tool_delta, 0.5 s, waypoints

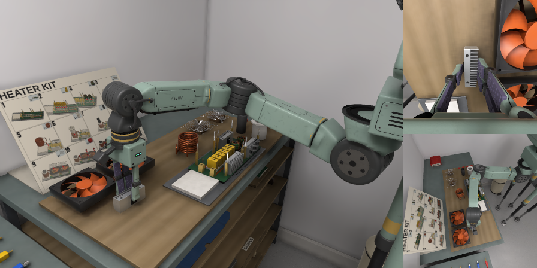R -166 458 622, 0 100 0, -79 0 61, 30. Base. Camera 514, 2 42 91, 100 -4 0

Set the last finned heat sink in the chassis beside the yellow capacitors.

R462497450500500500490 B500500500
